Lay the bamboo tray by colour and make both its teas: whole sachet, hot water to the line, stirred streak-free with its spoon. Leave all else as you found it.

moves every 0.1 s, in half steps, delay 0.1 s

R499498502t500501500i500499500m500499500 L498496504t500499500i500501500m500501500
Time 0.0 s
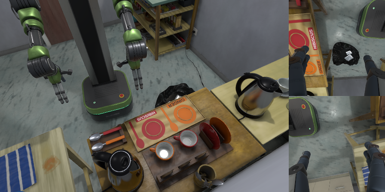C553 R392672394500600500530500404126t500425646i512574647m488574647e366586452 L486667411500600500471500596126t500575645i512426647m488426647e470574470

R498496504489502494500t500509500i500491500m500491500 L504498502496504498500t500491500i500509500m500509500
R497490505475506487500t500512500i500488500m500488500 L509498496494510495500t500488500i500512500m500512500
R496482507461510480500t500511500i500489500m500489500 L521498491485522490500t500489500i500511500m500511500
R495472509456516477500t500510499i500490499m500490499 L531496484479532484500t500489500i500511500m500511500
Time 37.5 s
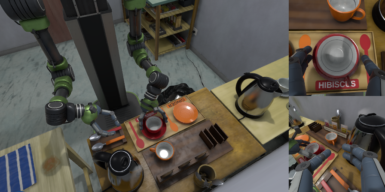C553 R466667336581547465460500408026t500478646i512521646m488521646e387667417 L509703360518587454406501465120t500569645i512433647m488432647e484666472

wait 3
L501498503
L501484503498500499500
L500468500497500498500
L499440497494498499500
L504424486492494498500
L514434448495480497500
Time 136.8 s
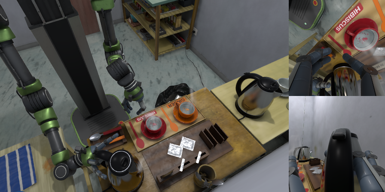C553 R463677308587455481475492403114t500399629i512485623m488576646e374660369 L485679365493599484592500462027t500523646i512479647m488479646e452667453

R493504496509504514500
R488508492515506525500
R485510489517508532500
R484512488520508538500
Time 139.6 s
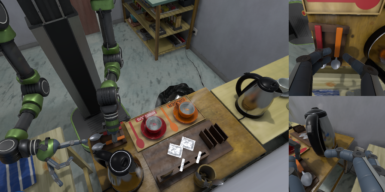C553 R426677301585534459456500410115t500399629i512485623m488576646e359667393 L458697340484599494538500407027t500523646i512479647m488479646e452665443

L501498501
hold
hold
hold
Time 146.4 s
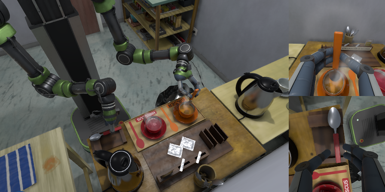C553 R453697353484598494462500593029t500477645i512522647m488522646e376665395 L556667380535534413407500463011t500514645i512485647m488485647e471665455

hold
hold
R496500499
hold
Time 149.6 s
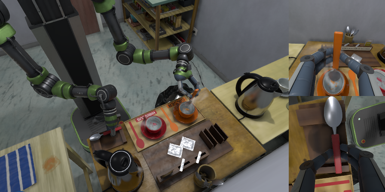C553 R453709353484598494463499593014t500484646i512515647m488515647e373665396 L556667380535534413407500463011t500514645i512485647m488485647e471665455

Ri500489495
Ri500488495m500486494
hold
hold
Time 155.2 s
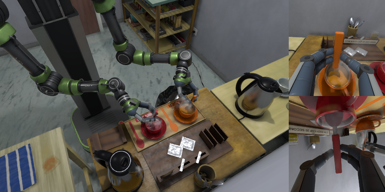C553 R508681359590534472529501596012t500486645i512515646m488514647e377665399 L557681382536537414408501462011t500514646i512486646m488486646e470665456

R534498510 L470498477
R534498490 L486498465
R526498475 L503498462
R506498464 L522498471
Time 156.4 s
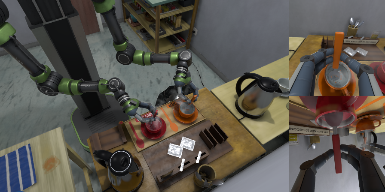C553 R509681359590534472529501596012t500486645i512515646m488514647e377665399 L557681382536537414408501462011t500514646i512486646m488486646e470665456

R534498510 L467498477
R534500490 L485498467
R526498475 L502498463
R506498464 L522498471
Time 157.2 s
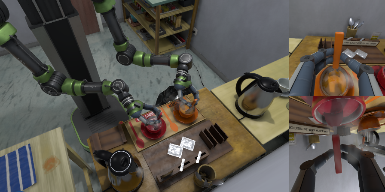C553 R513681355590534473529501596012t500486645i512515646m488514647e382663398 L558681377536537414408501462011t500514646i512486646m488486646e471665454

R468498528 L491498538
R489498539 L475498529
R506500538 L462498514
R525498526 L462498494
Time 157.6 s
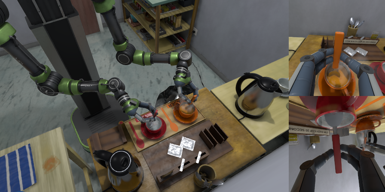C553 R508681359590534472529501596012t500486645i512515646m488514647e377665399 L557681382536537414408501462011t500514646i512486646m488486646e470665456

R534498510 L467498477
R534498490 L486498465
R526498475 L503498462
R506498464 L522498471
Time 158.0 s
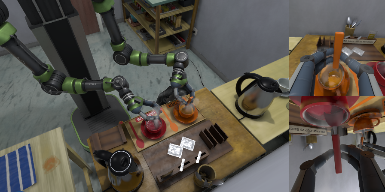C553 R514681360590534472529501596012t500486645i512515646m488514647e382664399 L553681379536537414408501462011t500515646i512486646m488486646e466666456

R489498462 L532498486
R469498474 L534498507
R460498490 L526496525
R462498511 L510496536
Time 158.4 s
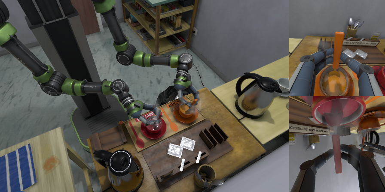C553 R513681355590534473529501596012t500486645i512515646m488514647e382663398 L558681377536537414408501462011t500514646i512486646m488486646e471665454

R470498526 L491498538
R489498539 L474498531
R506498538 L462498514
R525498526 L462498494
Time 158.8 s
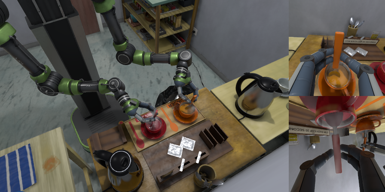C553 R508681359590534472529501596012t500486645i512515646m488514647e377665399 L557681382536537414408501462011t500515646i512486646m488486646e470665456

R534498510 L467498477
R534498490 L486498465t500483493i500512496m500511496
R526498475 L503498462
R506498464 L522498471
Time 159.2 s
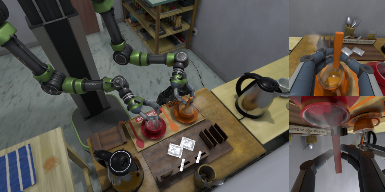C553 R514681360590534472529501596012t500486645i512515646m488514647e382664399 L553681379536537414408501462012t500514645i512486646m488486646e466666456

R489498462 L532498486
R469498474 L534496507
R460498490 L528496526
R461498513 L510496536
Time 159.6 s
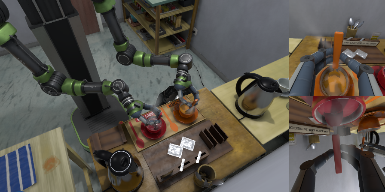C553 R513681355590534473529501596012t500486645i512515646m488514647e382663398 L558681377536537414408501462011t500514645i512485647m488485646e471665454

R471498528 L491498538
R490498537 L473498529
R507498537 L461498515i500514495m500513496
R525498526 L462498494
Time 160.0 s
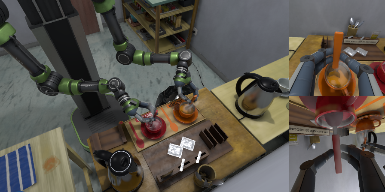C553 R509681359590534472529501596012t500486645i512515646m488514647e377665399 L557681382536537414408501462011t500514645i512485647m488485646e470665456

R534498510 L470498477
R532498489 L486498465
R525498474 L502498463
R506498464 L520498472
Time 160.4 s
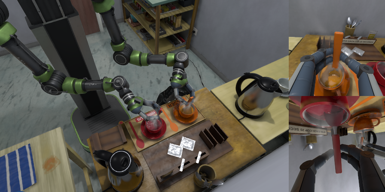C553 R514681360590534472529501596012t500486645i512515646m488514647e382664399 L553681379536537414408501462011t500514645i512485647m488485647e466666456

R490498464 L529496483
R485498475 L525496493
hold
hold
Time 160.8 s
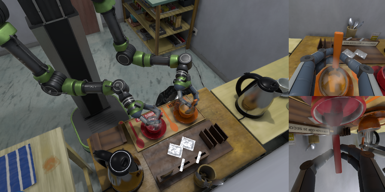C553 R514681355590534473529501596012t500486645i512515646m488514647e383663398 L558681376536537414408501462011t500514645i512485647m488485647e470665454

L499498501
R497498500
hold
hold
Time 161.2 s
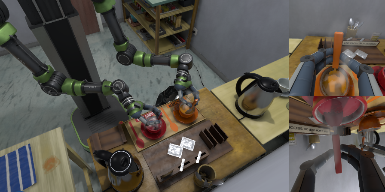C553 R514681355590534472529501596012t500486645i512515646m488514647e383663397 L558681376536537414408501462011t500514645i512485647m488485647e471664454

hold
L496498499
hold
hold
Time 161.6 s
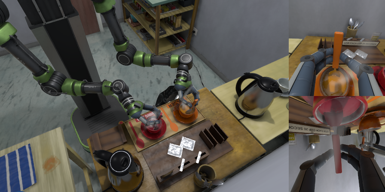C553 R513681354590534472529501596012t500486645i512515646m488514647e383663397 L558681376536537414408501462011t500514645i512485647m488485647e471664454

hold
L496496502
Rt500515494i500488495m500485494
hold
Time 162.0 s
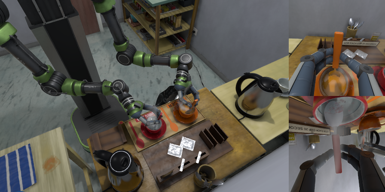C553 R513681354590534472529501596012t500486645i512515646m488514647e383663397 L558681376536537414408501462011t500514645i512485647m488485647e471664454

R496498502 L499498501
R483498501 L506498514
R469498504 L512498525
R464498515 L505498535
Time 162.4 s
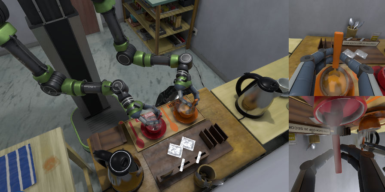C553 R512681355590534473529500596012t500486645i512515646m488514647e382664398 L558681377536537414408501462011t500514645i512485647m488485647e471664454

R470498529 L491498538
R489498539 L473498529
R507498537 L461498515
R525498526 L462498494
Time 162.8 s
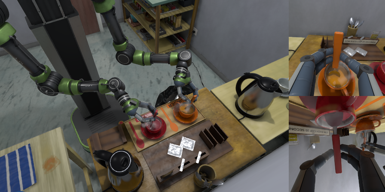C553 R508681359590534472529501596012t500486645i512515646m488514647e377665399 L557681382536537414408501462011t500514645i512485647m488485647e470665456

R536498509 L470498477
R532500489 L486498465t500485493i500514494m500514494
R525498474 L503498462
R506498464 L520498472
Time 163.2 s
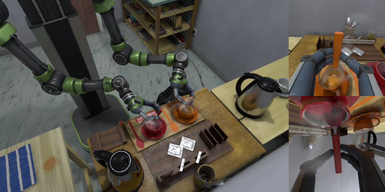C553 R514681360590534472529501596012t500486645i512515646m488514647e382664399 L553681378536537414408501462011t500514645i512485647m488485647e465666456

R487496464 L532496486
R471498476 L534496507
R460498490 L526496525
R462498511 L510496536
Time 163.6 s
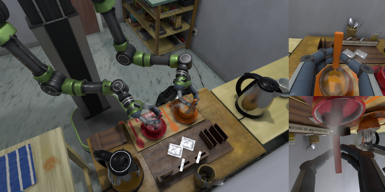C553 R513681355590534473529501596012t500486645i512515646m488514647e382664398 L558681377536537414408501462011t500514645i512486646m488486647e470665454

R470498526 L491498538
R489498539 L474498531
R506500538 L462498514
R525498526 L462498494
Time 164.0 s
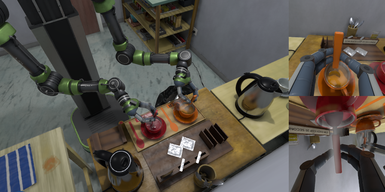C553 R508681359590534472529501596012t500486645i512515646m488514647e377665399 L557681382536537414408501462011t500514645i512486646m488486647e470665456

R534498510 L468498476
R534498490 L486498465
R526498475 L503498462
R506498464 L520498472
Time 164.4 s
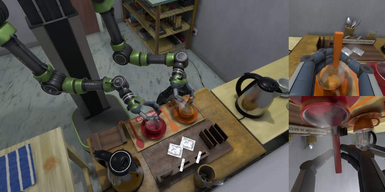C553 R514681360590534472529501596012t500486645i512515646m488514647e382664399 L553681378536537414408501462011t500514645i512486646m488486647e465666456

R489498462 L532498486
R469498474 L534496507
R460498490 L526496525
R462498511 L510496536
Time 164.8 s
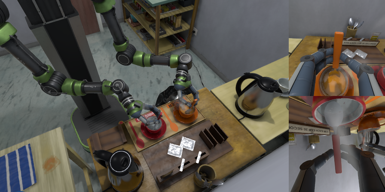C553 R513681355590534473529501596012t500486645i512515646m488514647e382663398 L558681376536537414408501462011t500514645i512486646m488486647e470665454

R470498526 L491498538
R489496539 L474498531
R506498538 L462498514
R525498526 L462498494
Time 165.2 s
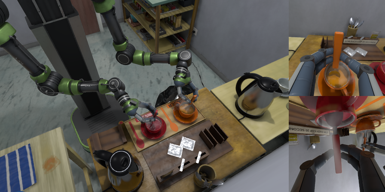C553 R508681359590534472529501596012t500486645i512515646m488514647e377665399 L557681382536537414408501462011t500514645i512486646m488486647e470665456

R534498510 L468500476
R534500490 L486498465
R526498475 L502498463
R506498464 L520498472
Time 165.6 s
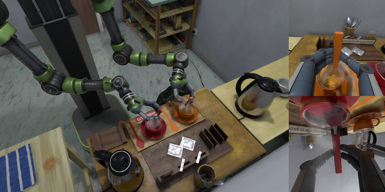C553 R514681360590534472529501596012t500486645i512515646m488514647e382664399 L553681378536537414408501462011t500514645i512486646m488486647e465666456

R487496464 L532498486
R469498474 L534496507
R460498490 L528496526
R462498511 L510496536
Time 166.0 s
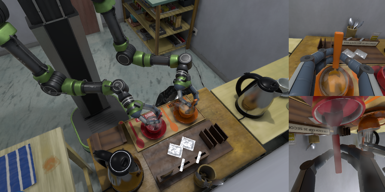C553 R513681355590534473529501596012t500486645i512515646m488514647e382664398 L558681377536537414408501462011t500514645i512486646m488486647e470665454

R471498528 L491498538
R490498537 L473498529
R507500537 L462498514
R525498526 L462498494
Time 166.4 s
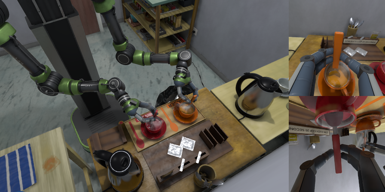C553 R509681359590534472529501596012t500486645i512515646m488514647e377665399 L557681382536537414408501462011t500514645i512486646m488486647e470665456

R534498510 L470498477
R534498490 L486498465
R525498474 L503498462
R506498464 L520498472
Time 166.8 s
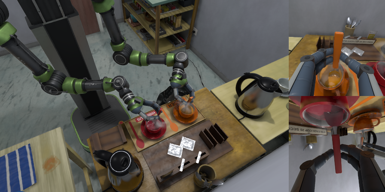C553 R514681360590534472529501596012t500486645i512515646m488514647e382664399 L553681378536537414408501462011t500514645i512486646m488486647e465666456

R487498464 L532498486
R469498474 L534496507
R460498490 L526496525
R462498511 L510496536
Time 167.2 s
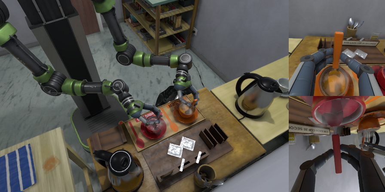C553 R513681355590534473529501596012t500486645i512515646m488514647e382663398 L558681377536537414408501462011t500514645i512486646m488486647e470665454

R470498529 L491498538
R489498539 L474498531
R506498538 L462498514
R525498526 L462498494
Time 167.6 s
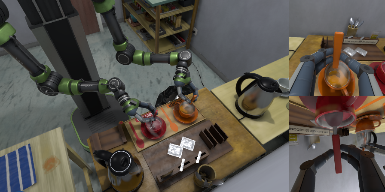C553 R509681359590534472529501596012t500486645i512515646m488514647e377665399 L557681382536537414408501462011t500514645i512486646m488486647e470665456

R534498510 L468498476
R534498490 L486498465
R525498474 L502498463
R506498464 L520498472
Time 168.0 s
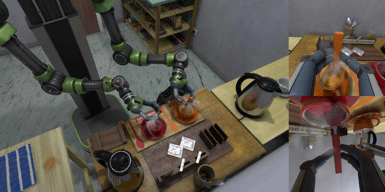C553 R514681360590534472529501596012t500486645i512515646m488514647e382664399 L553681378536537414408501462011t500514645i512486646m488486647e465666456

R489498462 L532498486
R471498476 L534496507
R460498490 L526496525
R462498511 L510496536
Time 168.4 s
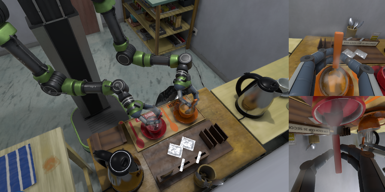C553 R513681355590534473529501596012t500486645i512515646m488514647e382663398 L558681377536537414408501462011t500514645i512486646m488486647e470665454

R470498526 L491498538
R490498537 L475498529
R506498538 L462498514
R525498526 L462498494
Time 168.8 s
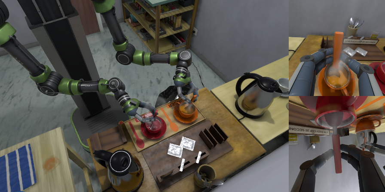C553 R509681359590534472529501596012t500486645i512515646m488514647e377665399 L557681382536537414408501462011t500514645i512486646m488486647e470665456

R534498510 L467500477
R534498490 L486498465
R526498475 L503498462
R506498464 L522498471
